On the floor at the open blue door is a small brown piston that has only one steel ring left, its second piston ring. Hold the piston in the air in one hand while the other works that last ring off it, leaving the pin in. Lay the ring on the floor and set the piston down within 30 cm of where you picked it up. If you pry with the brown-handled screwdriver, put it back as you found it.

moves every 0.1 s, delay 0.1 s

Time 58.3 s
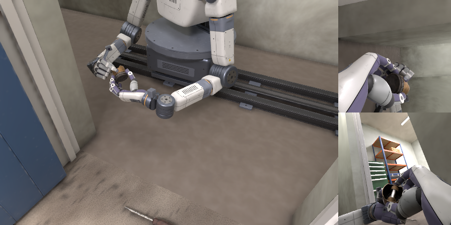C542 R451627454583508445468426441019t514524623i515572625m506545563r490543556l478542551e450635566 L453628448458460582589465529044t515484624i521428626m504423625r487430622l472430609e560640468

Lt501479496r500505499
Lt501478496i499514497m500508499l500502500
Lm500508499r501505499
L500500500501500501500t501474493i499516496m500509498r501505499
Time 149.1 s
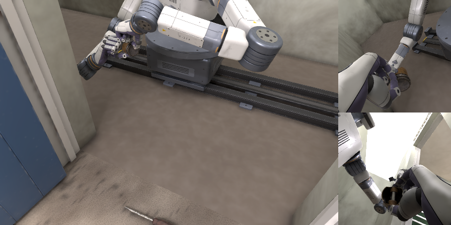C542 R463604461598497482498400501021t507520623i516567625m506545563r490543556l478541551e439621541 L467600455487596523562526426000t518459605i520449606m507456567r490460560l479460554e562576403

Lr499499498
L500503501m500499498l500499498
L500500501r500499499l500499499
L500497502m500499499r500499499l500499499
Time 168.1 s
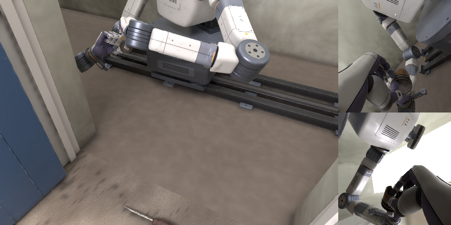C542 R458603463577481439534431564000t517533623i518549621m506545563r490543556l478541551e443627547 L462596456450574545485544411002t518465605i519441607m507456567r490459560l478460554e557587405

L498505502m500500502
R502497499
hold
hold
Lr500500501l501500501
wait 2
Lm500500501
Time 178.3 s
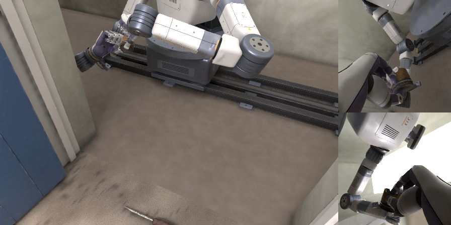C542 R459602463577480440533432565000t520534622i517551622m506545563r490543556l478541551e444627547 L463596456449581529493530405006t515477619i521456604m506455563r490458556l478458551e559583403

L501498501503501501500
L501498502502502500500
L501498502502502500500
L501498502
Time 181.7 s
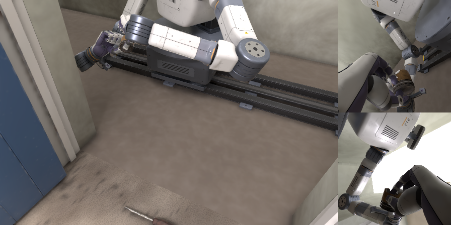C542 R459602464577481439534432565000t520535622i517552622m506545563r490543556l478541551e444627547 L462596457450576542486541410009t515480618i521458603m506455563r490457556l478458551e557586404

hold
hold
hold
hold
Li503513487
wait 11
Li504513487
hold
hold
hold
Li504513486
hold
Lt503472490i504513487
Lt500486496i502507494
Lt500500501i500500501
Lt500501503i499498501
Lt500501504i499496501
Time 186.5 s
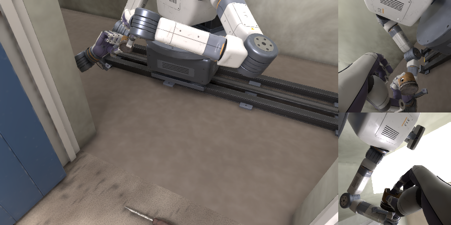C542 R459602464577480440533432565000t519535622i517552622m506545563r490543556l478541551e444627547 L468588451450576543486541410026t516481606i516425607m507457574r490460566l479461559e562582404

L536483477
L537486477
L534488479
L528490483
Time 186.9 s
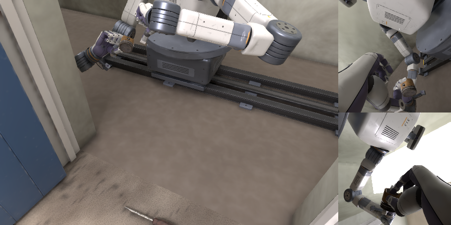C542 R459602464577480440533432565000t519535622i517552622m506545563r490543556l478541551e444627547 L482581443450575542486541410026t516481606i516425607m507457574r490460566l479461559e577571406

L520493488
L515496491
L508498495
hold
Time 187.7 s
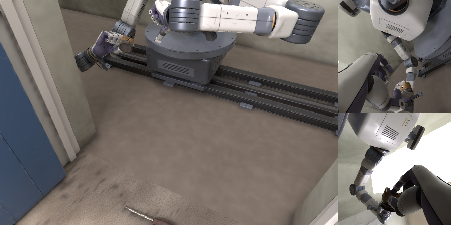C542 R459602464577480440533432565000t519535622i517552622m506545563r490543556l478541551e444627547 L492578437450576543486541410026t516481606i516425607m507457574r490460566l479461559e587560409

B486526500
L501500500 B479539500
B473547500
B471551499
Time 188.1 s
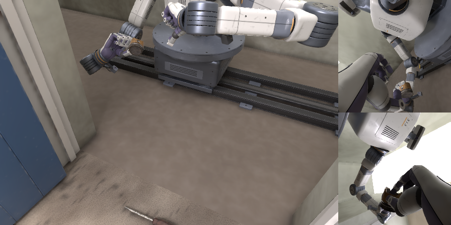C542 R468603459577480440533432565000t519535622i517552622m506545563r490543556l478541551e453627542 L501578432451576543486541410026t516481606i516425607m507457574r490460566l479461559e596560404

B472552499
B474548500
B478539500
B484528500
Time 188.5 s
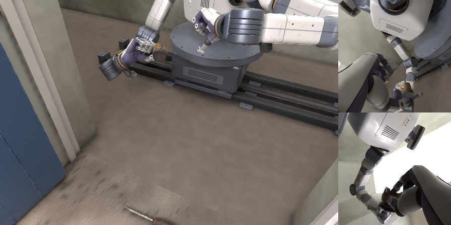C542 R490602448577480440533432565000t519535622i517552622m506545563r490543556l478541551e475627531 L523578421450576543486541410026t516481606i516425607m507457574r490460566l479461559e618560393

B492515500
B498504505
B500498519
B501498537
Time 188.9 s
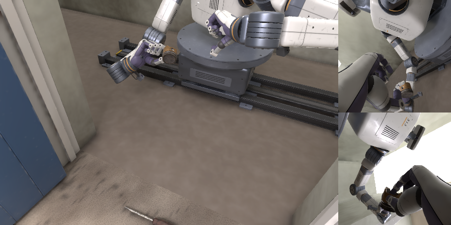C542 R499603443578480440533432565000t519535622i517552622m506545563r490543556l478541551e483627527 L532578416450576542487541410026t516481606i516425607m507457574r490460566l479461559e627559389

B501500553
B500501563
B499501565
B499500561
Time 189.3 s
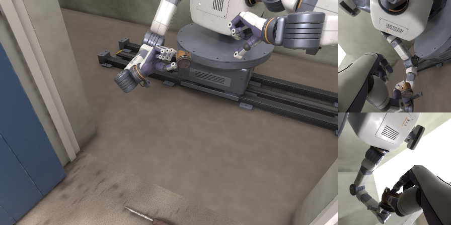C542 R512602433586480453522432570000t519535622i517552622m506545563r490543556l478541551e482627515 L549578412444576534501541409026t516481606i516425607m507457574r490460566l479461559e644559399

B500500550
B501500535
B500500516
hold
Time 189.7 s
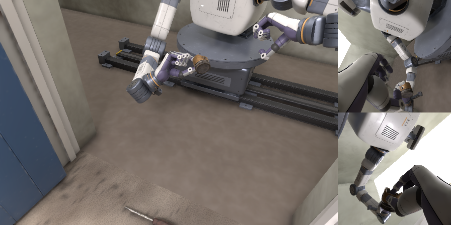C542 R524602426592480465513432572000t519535622i517552622m506545563r490543556l478541551e484627502 L563578411440575526513541410026t516481606i516425607m507457574r490460566l479461559e661559412

hold
hold
hold
R503502498501500503500
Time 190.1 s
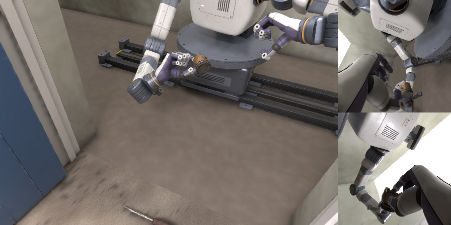C542 R524602427592480465513432572000t519535622i517552622m506545563r490543556l478541551e484627502 L563578411440576526513541410026t516481606i516425607m507457574r490460566l479461559e662560413

R507505497503500507500
R511507495505500512500
R514509494507500515500
R515510493507500516500
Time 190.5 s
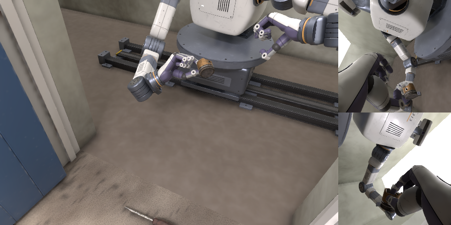C542 R526605425593490465519430569000t519535622i517552622m506545563r490543556l478541551e483627502 L563578411440576526513541410026t516481606i516425607m507457574r490460566l479461559e662560413

R516512493507501517500
R514514492507502517500
R512515492507502517500e487492498
R511516493506503518500
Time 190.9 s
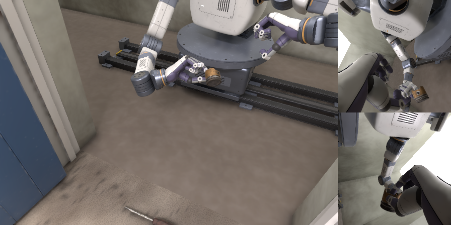C542 R533612422591519464539431561000t519535622i517552622m506545563r490543556l478541551e480625501 L563578411440576526513541410026t516481606i516425607m507457574r490460566l479461559e662560413

R510517494506504518500
R509517493505504518500
R508518493505505518500
R505518492503506518500
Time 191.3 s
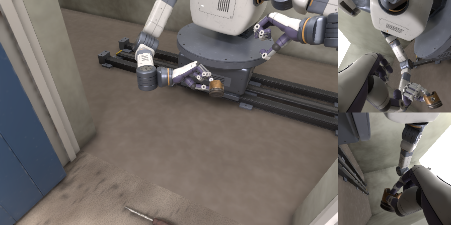C542 R537620419581545462559439553000t519535622i517552622m506545563r490543556l478541551e475621500 L563578411440576526513541410026t516481606i516425607m507457574r490460566l479461559e662560413

R502518493502507517500
R501518493501507517500
R500518493501507517500
R498518492500508517500
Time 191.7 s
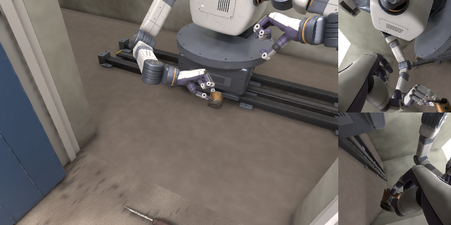C542 R538629416563564456577455545000t519535622i517552622m506545563r490543556l478541551e471619500 L563578411440576526513541410026t516481606i516425607m507457574r490460566l479461559e662560413

R496517492498508517500
R494516492497509516500e489492501
R493515492496509516500
R492513492494509516500
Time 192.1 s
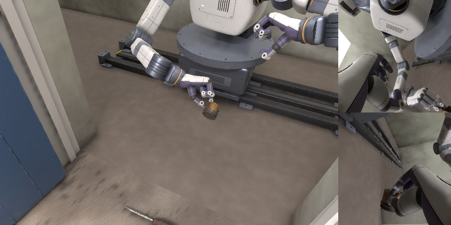C542 R535636412540575448590476536000t519535622i517552622m506545563r490543556l478541551e468616500 L563578411440576526513541410026t516481606i516425607m507457574r490460566l479461559e662560413

R491511493492508515500
R490509493490508513500
R491506494489508512500
R492503495487507511500
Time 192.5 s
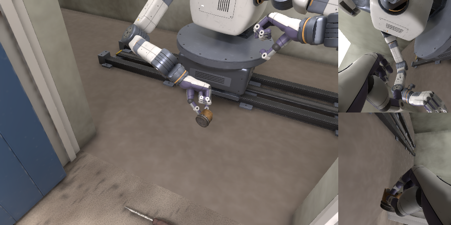C542 R530641408518574435597499526000t519535622i517552622m506545563r490543556l478541551e464615502 L563578411440576526513541410026t516481606i516425607m507457574r490460566l479461559e662559413

R493501497485505511500
R495498501484503509500
R498495506483500506500
R501490509482497504500
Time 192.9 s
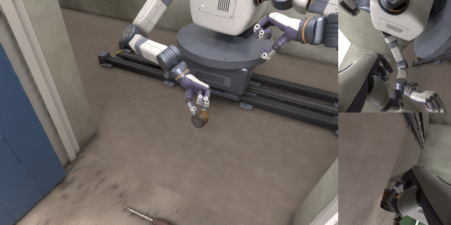C542 R527640407504560420597517517000t519535622i517552622m506545563r490543556l478541551e462616507 L563578411440576526513541410026t516481606i516425607m507457574r490460566l479461559e662559413

R503488508482496503500
R500482497481496502500
R497479486482497502500
R496484486489499502500
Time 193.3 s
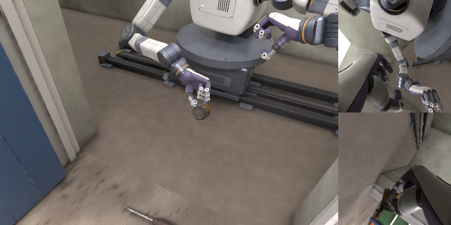C542 R528633407506537407595525517000t519535622i517552622m506545563r490543556l478541551e460618514 L563578411440576526513541410026t516481606i516425607m507457574r490460566l479461559e662559413

hold
R500499499499500500500
hold
hold
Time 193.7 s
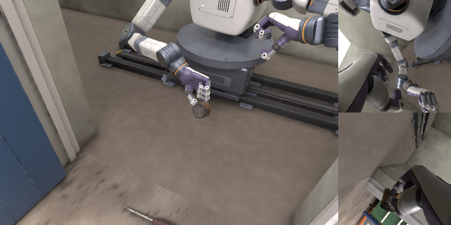C542 R527630404506531405595528515000t519535622i517552622m506545563r490543556l478541551e460618513 L563578411440576526513541410026t516481606i516425607m507457574r490460566l479461559e662559413

R492500498497502501500
R484498495494505501500
R475497493490508502500
R470495493487509503500
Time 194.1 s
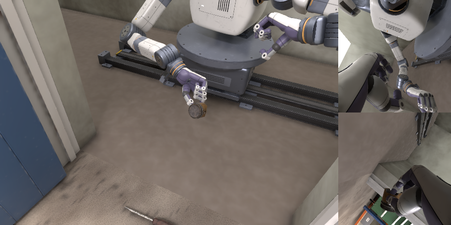C542 R523629403502526403595529510000t519535622i517552622m506545563r490543556l478541551e459618515 L563578411440576526513541410026t516481606i516425607m507457574r490460566l479461559e662559413

R465494495485510504500
R463492497485511505500
R463493500485510506500
R463492502484510507500
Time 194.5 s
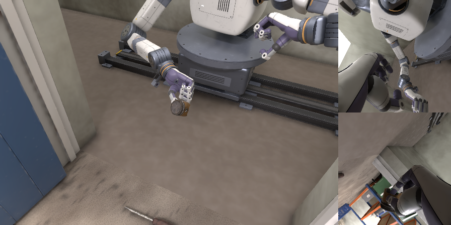C542 R508626401487505401593535489000t519535622i517552622m506545563r490543556l478541551e459621523 L563578411440576526513541410026t516481606i516425607m507457574r490460566l479461559e662559413

R463491505484509509500
R466491508485508509500
R468491511485507510500
R470491514484507511500
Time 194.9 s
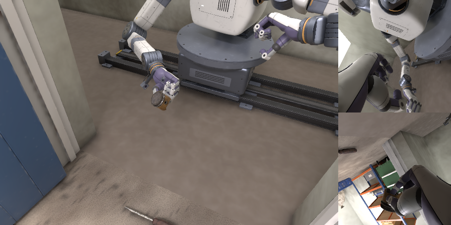C542 R494622403477484404587540472000t519535622i517552622m506545563r490543556l478541551e459623532 L563578411440576526513541410026t516481606i516425607m507457574r490460566l479461559e662559413

R473490516485505512500
R478488514486504512500
R490481503485500511500
R504475490485496510500
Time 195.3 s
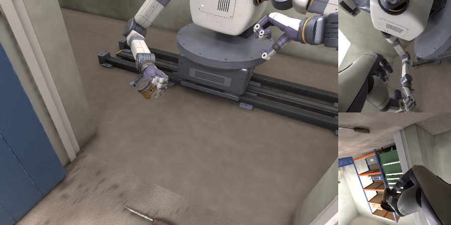C542 R482616409475457413577546455000t519535622i517552622m506545563r490543556l478541551e458623542 L563578411440576526513541410026t516481606i516425607m507457574r490460566l479461559e662559413

R512471482486493511500
R517471481486491511500
R519472483487490511500e481477469
R521474485488490511500
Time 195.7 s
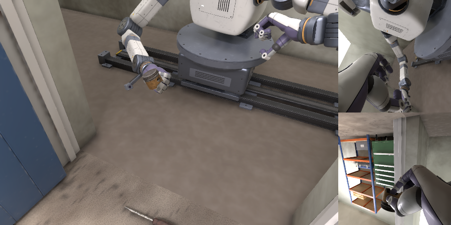C542 R488604403492437422574548454000t519535622i517552622m506545563r490543556l478541551e454618533 L563578411440576526513541410026t516481606i516425607m507457574r490460566l479461559e662559413

R521478487490489512500
R523482488491488513500
R523484490492488513500
R525486491493488513500
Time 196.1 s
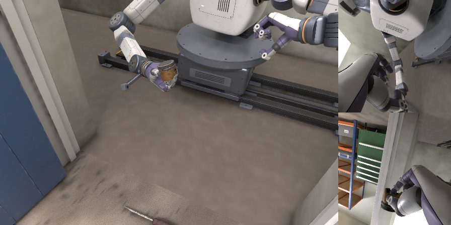C542 R498595398515427433573554458000t519535622i517552622m506545563r490543556l478541551e447608520 L563578411440576526513541410026t516481606i516425607m507457574r490460566l479461559e662560413

R524489492494487514500
R523493494496487514500
R522496495497488514500
R521497495497488515500
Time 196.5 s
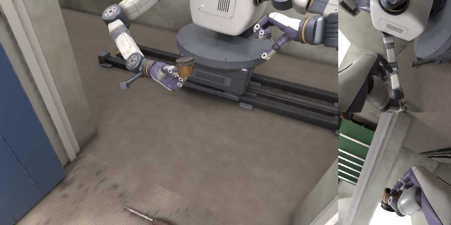C542 R509591396541428444568565466000t519535622i517552622m506545563r490543556l478541551e444597509 L563578411440576526513541410026t516481606i516425607m507457574r490460566l479461559e662560413

R519500496498488515500
R517502497499489516500
R515505497500489516500
R512506496501490516500e503465477
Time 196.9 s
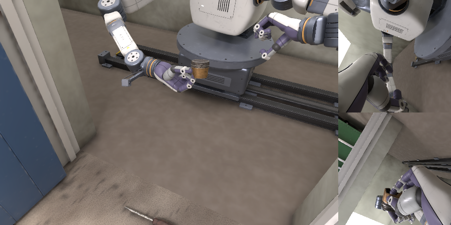C542 R518592395564438455557578474000t518535622i517552622m506545563r490543556l478541551e444584500 L563578411440576526513541410026t516481606i516425607m507457574r490460566l479461559e662560413

R510509497501491517500
R508509497502491518500
R504511497503492518500
R502510496503493518500
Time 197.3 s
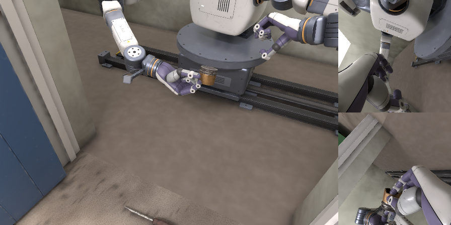C542 R522596394583457464540590482000t518535622i517552622m506545563r490543556l478541551e445571492 L563578411440576526513541410026t516481606i516425607m507457574r490460566l479461559e662560413

R499511497503494518500
R496511497504494518500
R492512496505495518500
R491511496505496518500
